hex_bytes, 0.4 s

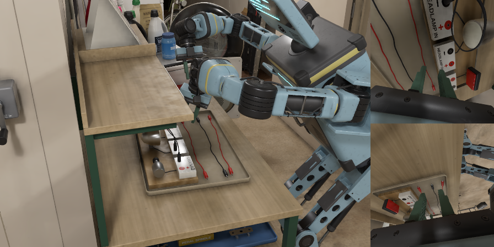R 13 665 1709, 12 87 -48, 98 -2 20, 28. L -4 709 1406, -25 96 14, -93 -28 25, 28. Base. Camera 814, -1 46 89, 100 2 0

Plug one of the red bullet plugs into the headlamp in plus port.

800800800800800800BF55B78CD9138C45FF535BF6800800800
